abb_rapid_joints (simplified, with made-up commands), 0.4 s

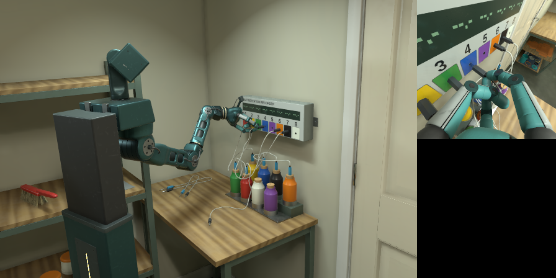R joints -8 59 80 -53 -67 157, 704 -130 385, 23 -88 -42, -92 -6 -38, 14, tips 0 29 106, 8 4 150, -7 4 151. Torso joints 596. Base. Camera -727 -948 755, 77 59 -25, 60 -80 -5
MoveAbsJ [-7.6,58.7,79.5,-52.5,-66.8,156.5], v10, fine, tool0;
g_MoveTo 14.3;
Set_thumb [0.0,29.2,106.0];
Set_index [7.6,4.4,150.5];
Set_middle [-7.2,4.2,150.5];
Set_torso [596.5];
Set_base [0.0,0.0,0.0];

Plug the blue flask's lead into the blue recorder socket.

MoveAbsJ [-6.8,60.4,74.7,-52.8,-64.7,158.8], v50, fine, tool0;
g_MoveTo 19.7;
Set_thumb [0.0,29.1,106.0];
Set_index [-10.6,-6.1,137.8];
Set_middle [11.7,-6.2,137.0];
